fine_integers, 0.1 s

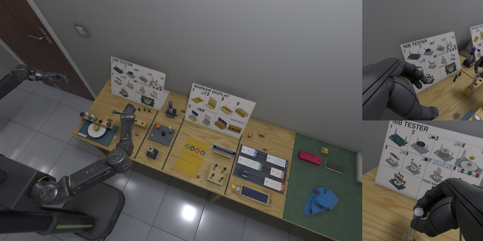R 656 -200 179, 1 50 -87, 100 -1 1, 9, tips 13 26 105, 20 48 106, 5 47 106, -9 35 50, -18 34 45. L 611 155 351, -17 -62 -76, -97 26 0, 41, tips 13 -13 105, 20 -66 106, 5 -66 105, -9 -34 55, -18 -32 50. Base. Camera 165 -775 1382, 41 16 -90, 36 -93 0
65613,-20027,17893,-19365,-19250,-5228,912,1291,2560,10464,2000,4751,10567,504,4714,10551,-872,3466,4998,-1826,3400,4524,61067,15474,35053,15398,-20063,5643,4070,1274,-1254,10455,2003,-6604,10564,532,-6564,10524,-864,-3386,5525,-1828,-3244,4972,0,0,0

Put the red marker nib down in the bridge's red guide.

64758,-18834,22210,-19350,-19243,-5223,0,1383,3355,10252,1898,4403,10435,552,4367,10447,-893,3480,4983,-1826,3400,4424,61068,15474,35050,15401,-20065,5646,4074,1279,-1182,10450,2051,-6629,10573,527,-6603,10513,-869,-3396,5497,-1804,-3246,4960,2,3,-3
